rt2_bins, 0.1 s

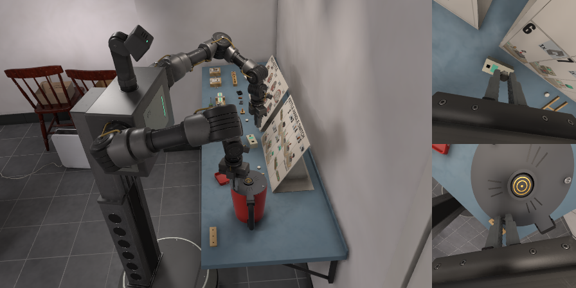R 423 -41 193, 0 0 -100, 98 -21 0, 8. L 459 503 123, 0 0 -100, 58 -82 0, 16. Base. Camera 623 -1080 1219, -19 77 -61, 98 19 -7

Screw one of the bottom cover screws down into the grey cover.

0 128 128 128 128 128 89 255 128 128 128 128 128 128 235 128 128 128
